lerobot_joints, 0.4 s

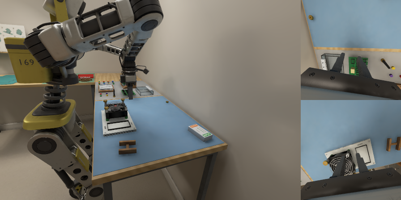R joints 115 21 -118 123 -82 62 99, 322 -48 157, 4 2 -100, -7 -100 -3, 31. L joints 111 73 -121 115 -94 67 -62, 416 323 146, 19 -6 -98, -95 23 -20, 38. Torso joints 431. Base. Camera 190 -723 399, 32 88 -36, 94 -33 5
{"right_j1.pos": 114.8, "right_j2.pos": 21.0, "right_j3.pos": -117.6, "right_j4.pos": 123.1, "right_j5.pos": -81.6, "right_j6.pos": 61.7, "right_j7.pos": 99.3, "right_grip.pos": 29, "left_j1.pos": 111.4, "left_j2.pos": 73.5, "left_j3.pos": -121.0, "left_j4.pos": 115.4, "left_j5.pos": -93.7, "left_j6.pos": 67.3, "left_j7.pos": -62.2, "left_grip.pos": 35, "t1.pos": 430.7, "forward.pos": 0.0, "left.pos": 0.0, "turn_left.pos": 0.0}

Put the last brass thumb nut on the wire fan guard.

{"right_j1.pos": 119.3, "right_j2.pos": 42.6, "right_j3.pos": -124.5, "right_j4.pos": 130.0, "right_j5.pos": -85.3, "right_j6.pos": 63.5, "right_j7.pos": 73.4, "right_grip.pos": 29, "left_j1.pos": 105.2, "left_j2.pos": 61.8, "left_j3.pos": -120.0, "left_j4.pos": 103.7, "left_j5.pos": -89.3, "left_j6.pos": 54.4, "left_j7.pos": -47.2, "left_grip.pos": 35, "t1.pos": 430.9, "forward.pos": 0.0, "left.pos": 0.0, "turn_left.pos": 0.0}
